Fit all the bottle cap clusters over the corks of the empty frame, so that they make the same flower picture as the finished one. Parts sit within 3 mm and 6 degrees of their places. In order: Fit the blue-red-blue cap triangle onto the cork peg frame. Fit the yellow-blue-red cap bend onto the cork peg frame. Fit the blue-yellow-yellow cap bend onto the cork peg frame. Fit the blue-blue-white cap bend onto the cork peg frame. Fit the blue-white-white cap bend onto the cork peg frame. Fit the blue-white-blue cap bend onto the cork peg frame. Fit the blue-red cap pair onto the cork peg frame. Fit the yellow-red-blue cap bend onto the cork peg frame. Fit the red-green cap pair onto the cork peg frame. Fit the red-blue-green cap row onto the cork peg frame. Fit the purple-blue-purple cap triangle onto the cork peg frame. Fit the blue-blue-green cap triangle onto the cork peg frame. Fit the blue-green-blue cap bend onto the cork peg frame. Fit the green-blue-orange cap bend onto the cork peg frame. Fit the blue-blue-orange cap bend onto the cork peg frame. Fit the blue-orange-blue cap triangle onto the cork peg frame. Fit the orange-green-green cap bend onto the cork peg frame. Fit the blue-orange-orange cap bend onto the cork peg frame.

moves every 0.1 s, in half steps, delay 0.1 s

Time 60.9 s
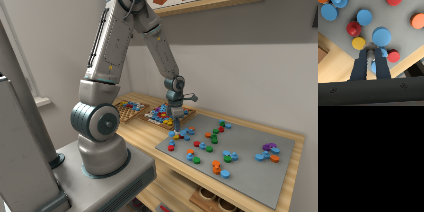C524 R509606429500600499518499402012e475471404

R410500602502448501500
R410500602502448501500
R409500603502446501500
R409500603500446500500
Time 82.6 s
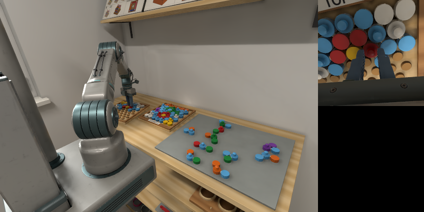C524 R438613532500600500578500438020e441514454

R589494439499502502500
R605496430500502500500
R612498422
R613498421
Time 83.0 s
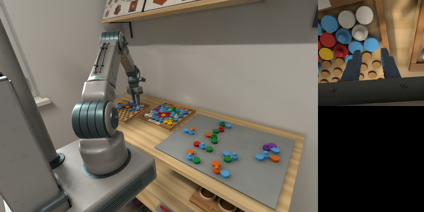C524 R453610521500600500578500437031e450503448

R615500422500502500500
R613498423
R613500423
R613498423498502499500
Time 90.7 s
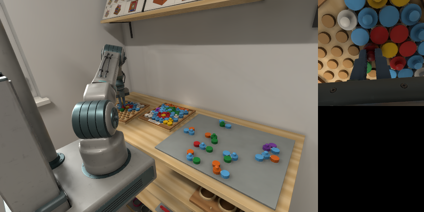C524 R424617532500600500588500548012e444519456

hold
hold
hold
R500500500500500500510
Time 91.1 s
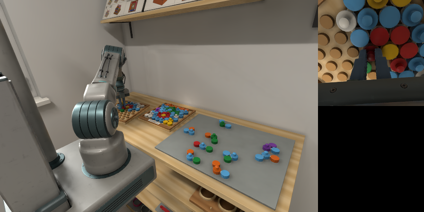C524 R423618532500600500588500548012e443520456

R500500500500500500508
hold
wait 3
R501472498
R505448494
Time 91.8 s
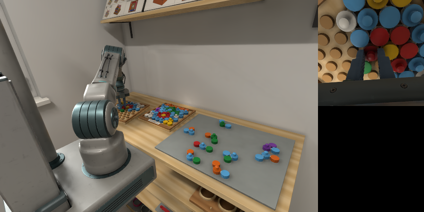C524 R423618532500600500588500548020e443520456

R525448474
R547474448500500500511
R571492427500502500500
R584496411
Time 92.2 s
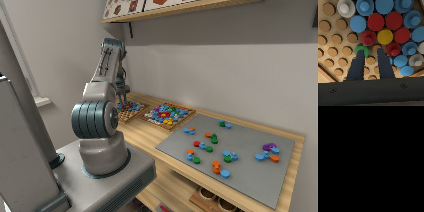C524 R428610528500600500588500548022e447510452

R589498403
R589498403
R591498404498502499500
R591498404
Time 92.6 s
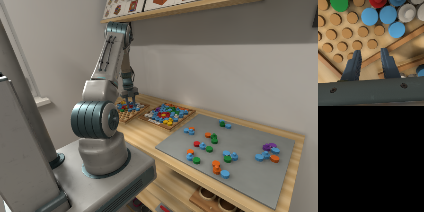C524 R446610509500600501588500547031e458496442

R591500404
R591500404500502500500
R591500404
R591498404
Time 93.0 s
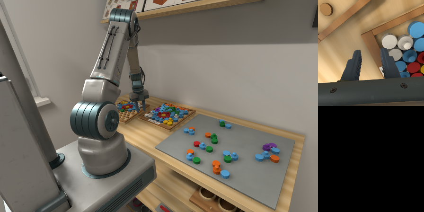C524 R464610490500600500589500546031e467486431

R591500404
R591500404500502500500
R591500404
R591498404
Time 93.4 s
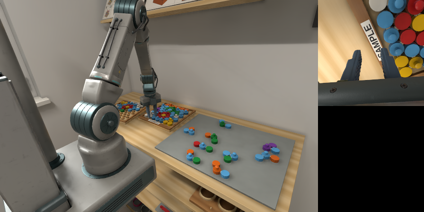C524 R482610471500600501589500545031e476480419

R591500404498502499500
R591500407
R589500405
R592498405500502500500
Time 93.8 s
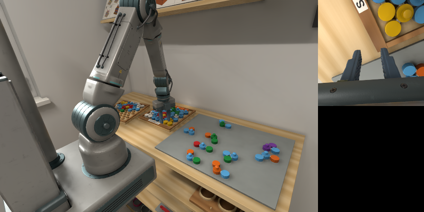C524 R501610452500600500590500544031e485477407

R591500404
R592500405
R589500405
R591500407500502500500
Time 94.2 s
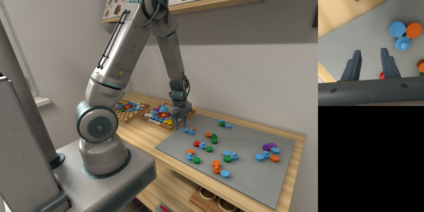C524 R519610432500600500590500544031e494476394

R581506414
R571514427
R550524448498502499500
R530528468
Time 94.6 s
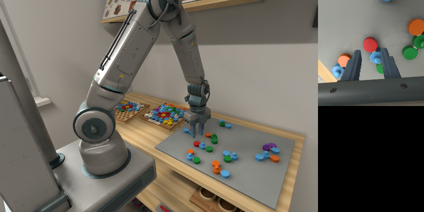C524 R536611415500600501590500543031e502478383

R513520488
hold
hold
hold
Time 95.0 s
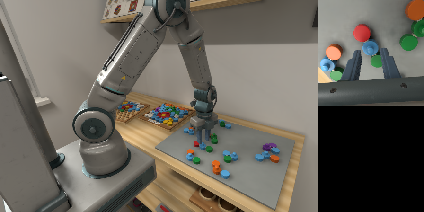C524 R540615411500600500591500542031e505481382

hold
R498518499
R498532499
R498530499
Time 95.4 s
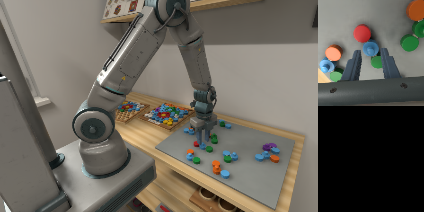C524 R540617411500600500591500542031e506481382

R500514500500500500468
R500504500
R500504500
hold
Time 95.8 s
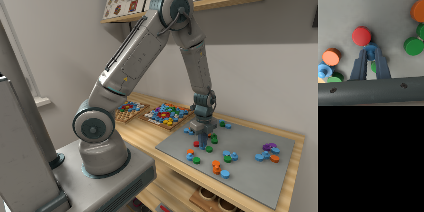C524 R540620411500600500591500542012e508484384

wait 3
R499474502
R493446508
R471432528500506500500
R447444552500512500500
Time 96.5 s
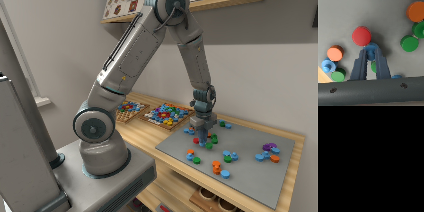C524 R539613412500600500591500542012e505481382

R426464576500516500500
R413482586500520500500
R409494591499522502500
R408498592499520502500
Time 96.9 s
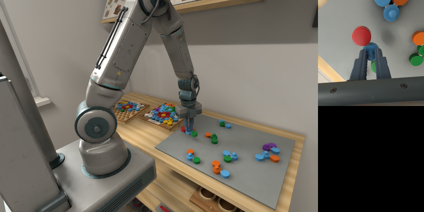C524 R524606427501600500595499530012e494474389

R408500592500520500500
R408500592502520501500
R408500592502522501500
R408502592500522500500
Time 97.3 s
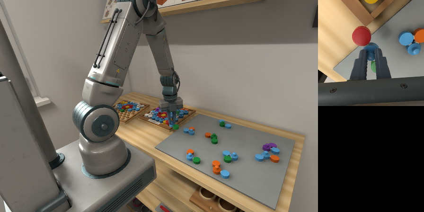C524 R505606445500600500599500517012e484474401

R408502592500520500500
R406500594500520500500
R409500593502522501500
R409500593502522501500
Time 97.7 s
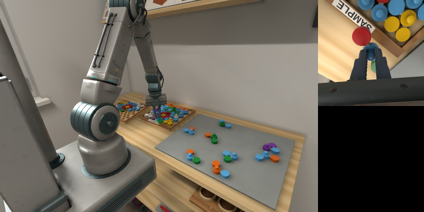C524 R486606464501600500600499502012e475476414

R409500593500520500500
R408500592500520500500
R408500592500520500500
R409500593502522501500
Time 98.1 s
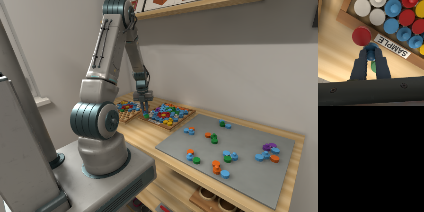C524 R467606483500600500599499487012e464480425

R409500593500522500500
R409502593500520500500
R408502592500520500500
R410502592502520501500
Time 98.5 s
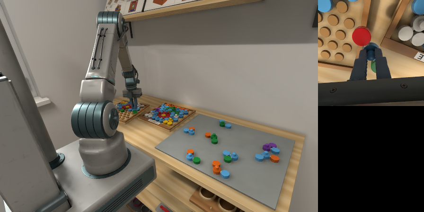C524 R448606502500600499596499473012e453488435

R418504583502518501500
R429508573502516501500
R450514552500512500500
R471518531500508500500
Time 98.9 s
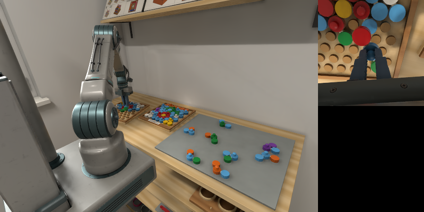C524 R432607517500600500592500461012e443498445

R490514512
hold
hold
hold
hold
